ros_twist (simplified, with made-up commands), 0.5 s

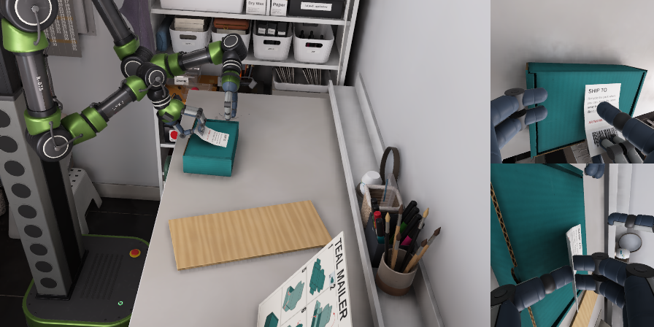R 470 -24 95, 85 -5 -53, 53 -3 85, 0, tips 0 -6 129, 12 6 130, -12 7 130. L 552 46 105, 0 -37 -93, -6 -93 37, 54, tips 0 36 134, 12 -35 134, -12 -35 135. Base. Camera 608 -1318 923, 0 81 -59, 100 3 5

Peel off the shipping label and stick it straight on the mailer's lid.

right_twist: {linear: {x: -0.001, y: -0.002, z: -0.003}, angular: {x: 0.00, y: 0.00, z: 0.00}}
right_gripper: {position: 0.000}
right_thumb: {thumb_x: 0.000, thumb_y: 0.000, thumb_z: 0.000}
right_index: {index_x: 0.000, index_y: 0.000, index_z: 0.000}
right_middle: {middle_x: 0.000, middle_y: 0.000, middle_z: 0.000}
left_twist: {linear: {x: -0.001, y: -0.021, z: -0.003}, angular: {x: 0.00, y: 0.00, z: 0.00}}
left_gripper: {position: 0.053}
left_thumb: {thumb_x: 0.000, thumb_y: 0.000, thumb_z: 0.000}
left_index: {index_x: 0.000, index_y: 0.000, index_z: 0.000}
left_middle: {middle_x: 0.000, middle_y: 0.000, middle_z: 0.000}
cmd_vel: {linear: {x: 0.000, y: 0.000}, angular: {z: 0.000}}
